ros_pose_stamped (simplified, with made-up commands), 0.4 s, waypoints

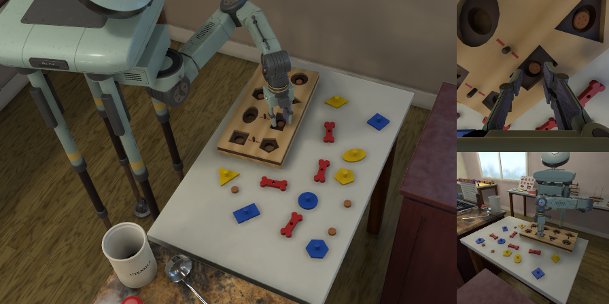R 589 4 66, 0 1 -100, 83 56 0, 34. Base. Camera 849 -1255 1501, -22 59 -78, 97 22 -10
pose: {position: {x: 0.5893, y: 0.0041, z: 0.0658}, orientation: {x: -0.470, y: -0.883, z: -0.002, w: 0.001}}
gripper: {position: 0.0345}
base: {forward: 0.0000, left: 0.0000, turn_left: 0.000}

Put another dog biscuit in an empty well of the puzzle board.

pose: {position: {x: 0.5925, y: 0.0168, z: 0.0739}, orientation: {x: -0.265, y: -0.956, z: -0.107, w: 0.066}}
base: {forward: -0.0001, left: 0.0001, turn_left: 0.000}
